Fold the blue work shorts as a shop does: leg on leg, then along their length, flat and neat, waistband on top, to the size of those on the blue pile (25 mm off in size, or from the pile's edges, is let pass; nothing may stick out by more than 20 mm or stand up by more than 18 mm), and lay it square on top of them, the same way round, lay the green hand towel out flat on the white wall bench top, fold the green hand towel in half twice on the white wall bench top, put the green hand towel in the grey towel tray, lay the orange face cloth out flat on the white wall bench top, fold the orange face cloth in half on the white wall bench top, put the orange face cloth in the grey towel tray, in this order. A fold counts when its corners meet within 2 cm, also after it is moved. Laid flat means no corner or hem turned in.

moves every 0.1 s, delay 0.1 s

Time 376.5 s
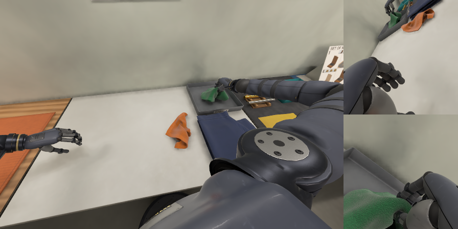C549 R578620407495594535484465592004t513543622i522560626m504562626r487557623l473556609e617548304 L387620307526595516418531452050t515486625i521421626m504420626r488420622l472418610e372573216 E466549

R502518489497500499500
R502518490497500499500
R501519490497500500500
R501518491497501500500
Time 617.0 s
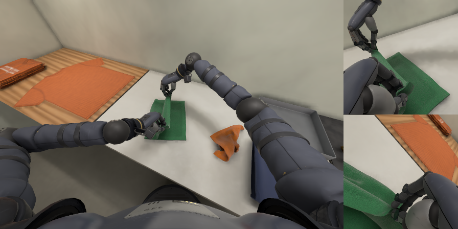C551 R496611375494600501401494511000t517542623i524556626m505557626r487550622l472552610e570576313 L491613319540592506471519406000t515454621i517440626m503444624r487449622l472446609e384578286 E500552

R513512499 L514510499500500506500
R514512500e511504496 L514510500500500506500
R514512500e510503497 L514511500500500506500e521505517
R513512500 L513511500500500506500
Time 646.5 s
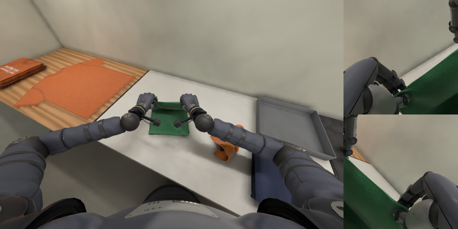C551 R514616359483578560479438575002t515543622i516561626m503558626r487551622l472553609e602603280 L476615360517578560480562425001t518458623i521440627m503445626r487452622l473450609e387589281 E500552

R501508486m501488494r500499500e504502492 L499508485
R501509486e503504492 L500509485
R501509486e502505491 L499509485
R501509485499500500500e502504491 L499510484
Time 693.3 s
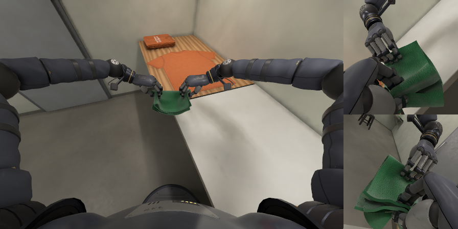C551 R518600359464593499407464500004t515540623i519559626m504559625r487554622l473555609e602537303 L479600360535594500406535500003t514457622i522439625m504438625r487443622l473442609e397537303 E500552

B500500567
L501500500 B500500562
B500500555
B500500549
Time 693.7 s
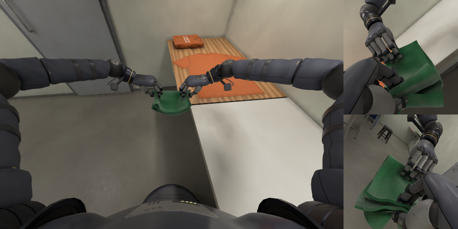C551 R518600359464593499407464500004t516540623i519559626m504559625r487554622l473555609e602537303 L479601360535593500407535500003t513457622i522439625m504438625r487443622l473442609e398537303 E500552

B500500541
Ri500478491 B500500533
R502500499 L502500499 B500500525
Rr500499500 B500500517
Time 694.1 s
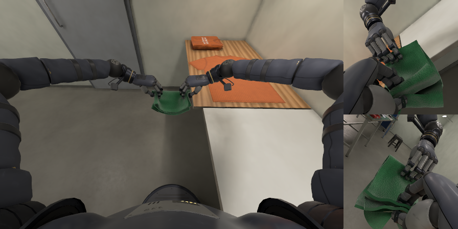C551 R518600358464593499407464500004t516540623i519559626m504559625r487554622l473555609e602537303 L480601360536593500407536500003t513457622i522439625m504438625r487443622l473442609e398537303 E500552

R502499500t504533483m501490496l500499500 L502499500 B500500508
B497500502
Rr500499500 B489500499
Ri500477490r500498500 B478500499
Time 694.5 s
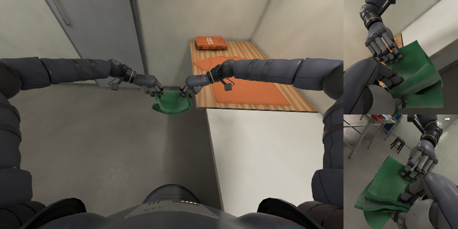C552 R518600358464593499407464500004t516540624i520559626m504559625r487553622l473554609e602537302 L480601359535594500406535500003t513457622i522439625m504438625r487443622l473442609e398537302 E500552

B468500499
Rt503533482 B459500499
B450500499
Ri497477490 B443500500
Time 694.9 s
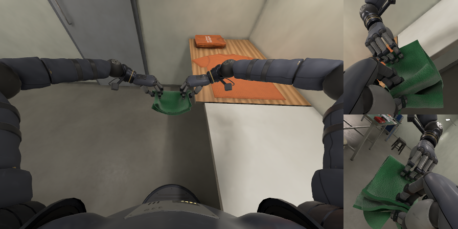C552 R518600358464593499407464500004t518540624i522559626m504559625r487552622l473554609e602537303 L480601360535594500406535500003t513457622i522439625m504438625r487443622l473442609e398537303 E500552

B438500500
R500499498m500489495 B435500499
B433500499
Rl500499500 B432500499
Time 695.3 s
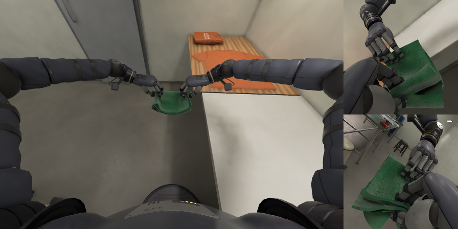C551 R518600358464593499407464500004t519540624i524558626m503559625r487552622l473554609e602537303 L480600360535594500406535500003t513457622i522439625m504438625r487443622l473442609e398537303 E500552

B432500499
B435500499
B439500500
B445500500
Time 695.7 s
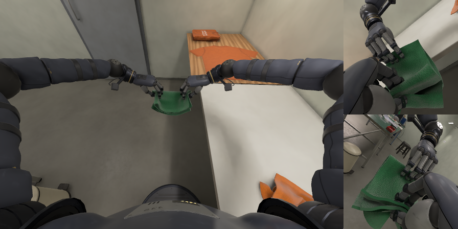C551 R518600359464593500407464500004t519540624i524558626m503559625r487552622l472553609e602537304 L480600360535594500406535500003t513457622i522439625m504438625r487443622l473442609e398537304 E500552

B452500500
B461500500
B470500500
B480500499
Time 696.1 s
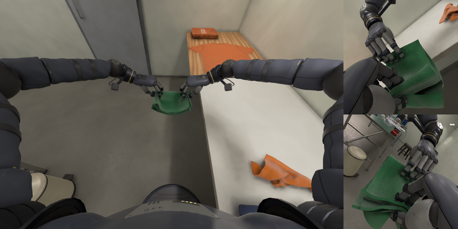C551 R518600359464593500407464500004t519540624i524558626m503559625r487552622l472553609e602537304 L480600360535594500406535500003t513457622i522439625m504438625r487443622l473442609e398537304 E500552

B490500499
B498500498
B501500493
B501500486
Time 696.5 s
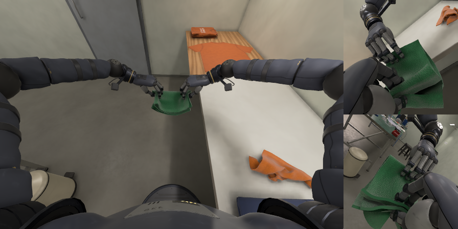C551 R518600358464593499407464500004t519540624i524558626m503559625r487552622l472553609e602537303 L480601360535594500406535500003t513457622i522439625m504438625r487443622l473442609e398537303 E500552

B500500479
R502499498 L502499498 B500500473
B500500466
B500500460
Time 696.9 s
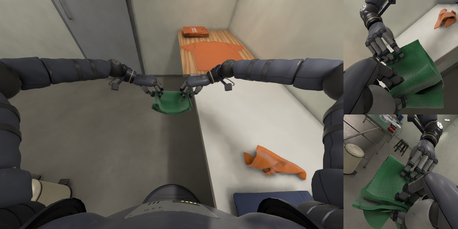C551 R518600359464593500407464500004t519540624i524558626m503559625r487552622l472553609e602537303 L480600360535594500406535500003t513457622i522439625m504438625r487443622l473442609e398537303 E500552

B500500454
B500500449
R501499499t502534482 L501499499 B500500443
R501499499500501500500 B500500439
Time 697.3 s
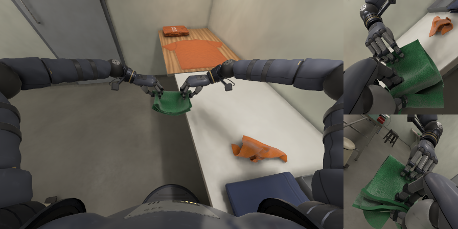C551 R518600358464593499407464500004t518540624i525558626m503559625r487552622l472553609e602537303 L480601360535594500406535500003t514457622i522439625m504438625r487443622l473442609e398537303 E500552

B500500434
R501500500 L501500500 B500500430
B500500426
B500500424
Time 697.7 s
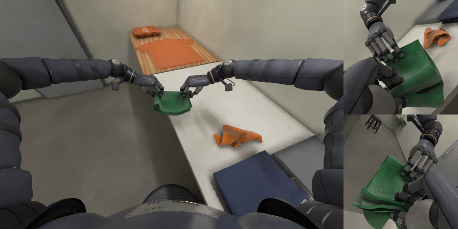C551 R519600358464593500407464501004t518540624i525558626m503559625r487552622l472553609e603537303 L480601360535594500406535500003t514457622i522439625m504438625r487443622l473442609e398537303 E500552

B500500421
B500500418
B500500416
B500500415
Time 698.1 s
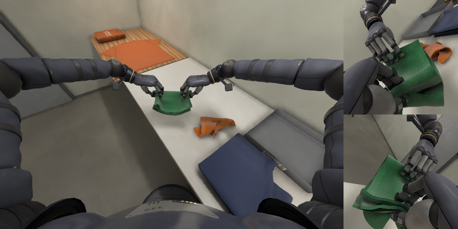C551 R519600358464593500407464501004t517540624i525558626m503559625r487552622l472553609e603537303 L480601360535594500406535500003t515457622i522439625m504438625r487444622l473442609e398537303 E500552

B500500414
B500500414
Rt503534482 B500500415
B500500416
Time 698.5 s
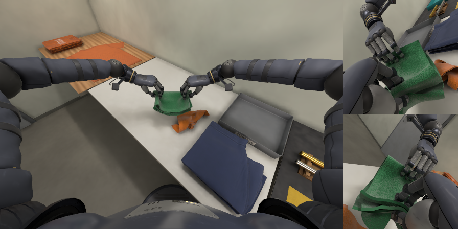C551 R519600358464593500407464501004t517540624i525558626m503559625r487552622l472553609e603537303 L480601360535594500406535500003t516457622i522439625m504438625r487444622l473442609e398537303 E500552

L500499500m501510496r500501500 B500500417
B500500419
B500500421
Ll500501500 B500500424
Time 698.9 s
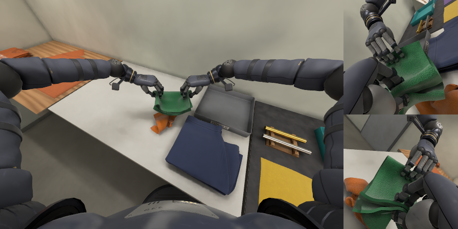C551 R519600358464593500407464501004t516540624i525558626m503559625r487552622l472553609e603537303 L480601360535594500406535500003t517457622i522439625m504439625r487444622l473442609e398537303 E500552

B500500428
B500500432
B500500437
L499500499 B500500441
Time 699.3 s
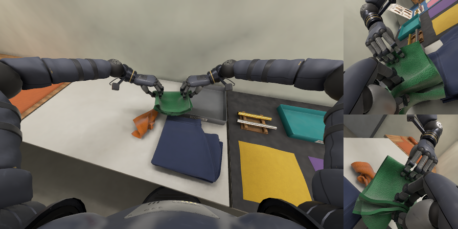C551 R519600358464593500407464501004t516540624i525557626m503559626r487552622l472553609e603537303 L480601360535594500406535500003t518457622i522439625m504439625r487445622l473443609e398537303 E500552

B500500446
B500500452
B500500458
L499499500 B500500463
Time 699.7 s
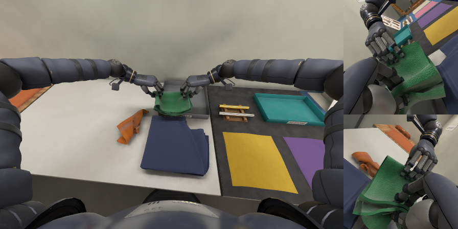C551 R519600358464593500407464501004t515540624i525557626m503559626r487552622l472553609e602537303 L480601360535594500406535500003t518457622i522438625m504439625r487445622l473443609e398537303 E500552

B500500469
R499499500 B500500476
L499500499 B500500483
R498500500 L498500499 B500500489
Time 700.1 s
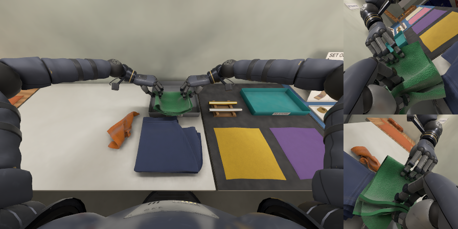C551 R518600358464593500407464501004t515540624i525557626m503560626r487553622l472553609e602537303 L480601360535594500406535500003t518457622i522438625m504440625r487445622l473443609e398537303 E500552

Lt502472484
hold
hold
B500500500
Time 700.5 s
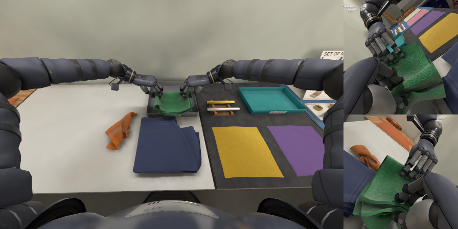C551 R518600358464593500407464500004t515540624i525557626m503560626r487553622l472553609e602537303 L480601360535594500406535500002t518457622i522438625m504440625r487445622l473443609e398537303 E500552

hold
R501500503500500499500 L501500503500500501500
R501501508500500498500 L502501508500500502500
R502502511500499498500 L503502511500500502500
R502503512500499498500 L503502512500499502500
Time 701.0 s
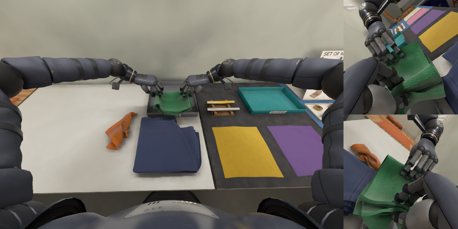C551 R519601361466594500406466500004t515540624i525557626m503560626r487553622l472553609e600537305 L480601362534594500406534500002t518457622i522438625m504440625r487445622l473443609e400537305 E500552

R502502512500500497500 L503502511500499503500
R502502512501500497500 L502502511500500503500
R502501512501499497500 L503501511500500503500
R502502512 L503502512
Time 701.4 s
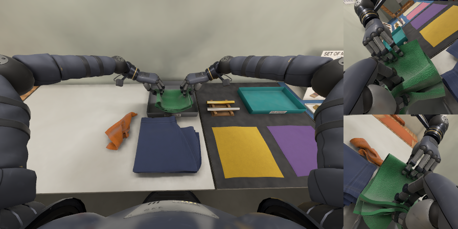C551 R520602366470595500405470499004t515540624i525557626m503559626r487553622l472553609e596538307 L481602367530595500405530499002t518457622i522439625m504440625r487445622l473443609e405537308 E500552

R502502512500500498500 L503502512501499502500m500509496
R502502512500500497500 L503502512501499503500i498521492
R501502512500499497500 L503501511500500503500
R502503512500499497500 L502501511500500503500
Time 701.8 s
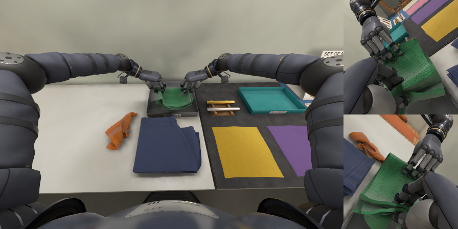C551 R521603371473596499404473498004t515540624i525557626m503559625r487553622l472553609e591539310 L483603372527596501404527498002t518457622i521438625m504440625r487445622l473443609e411538310 E500552

R502502509 L502501508t502471484
L501501504
Lr500501500
Lm501509496
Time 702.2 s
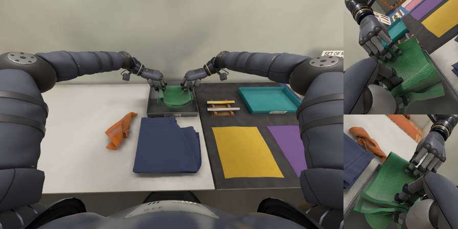C551 R521604374475597499403475498004t515540624i525557626m503559625r487553622l472553609e588540311 L483603375525597501403525498002t517457622i521439626m503440625r487445622l473443609e413538311 E500552

hold
R500500501
hold
R500502500 L500501500
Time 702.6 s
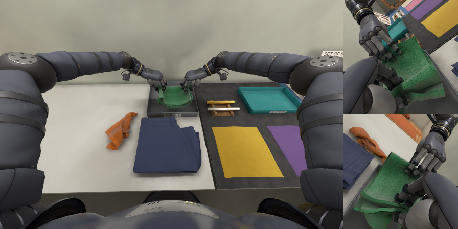C551 R521603375475597499403475498004t515540624i525557626m503559625r487553622l472553609e588540311 L483603375525597501403525498002t517457622i521438626m504440625r487445622l473443609e413538312 E500552

R500507499e500506500 L500507499e501506500
R500516499e500514500 L500516499e501515500
R500523500e500521500 L500523500e500522500
R500525501e500523500 L500525501e501523501
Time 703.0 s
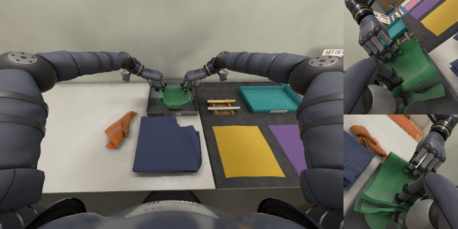C551 R521604374475597499403475498004t515540624i525557626m503559625r487553622l472553609e588541311 L483604375525597501403525498002t517457622i521438626m504440625r487445622l473443609e413540312 E500552

R500523500e500522500 L500523500e501522500
R500520499e500520500 L500519499e500521500
R500514499e501517499 L500513499e499517499
Re501509499 L500506500
